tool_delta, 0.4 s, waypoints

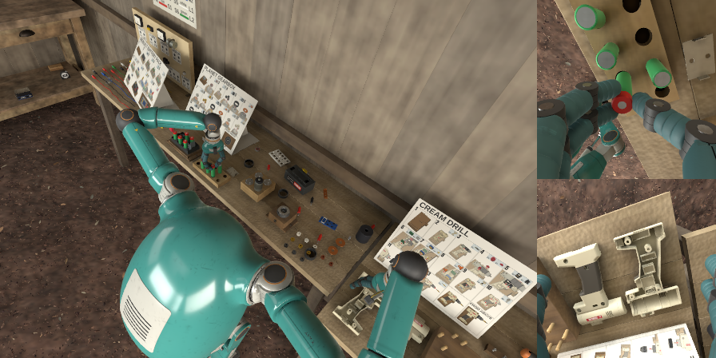R 399 852 338, 0 100 0, -52 0 86, 126, tips 0 -75 146, 12 74 147, -12 74 147. L -132 982 979, 0 100 0, 93 0 36, 9, tips 0 12 146, 12 -13 147, -12 -14 147. Base. Camera 1075, 8 73 68, 99 -11 0

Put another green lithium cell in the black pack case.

R500500500t500500500 L534490437500500492491t500492497i500505498m500509497 B500500500
